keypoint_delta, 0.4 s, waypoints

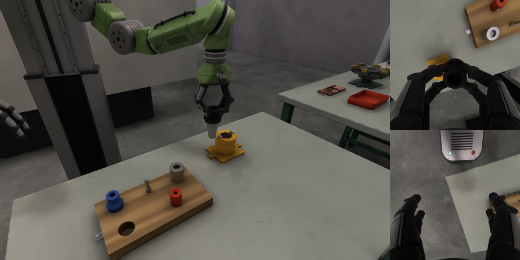R -498 258 420, 0 100 0, 95 0 31, 126, tips 18 -74 147, 18 74 147, -18 74 147, -18 -74 147. L 53 282 593, 0 100 0, -99 -1 -15, 23, tips 20 19 146, 18 -20 146, -18 -18 146, -18 18 145. Base. Camera 497, -1 51 86, 100 1 0

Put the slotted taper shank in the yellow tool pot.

R499500500 L549516563518500495483499506t499475488i502536481m502534482r502466482 B500500500
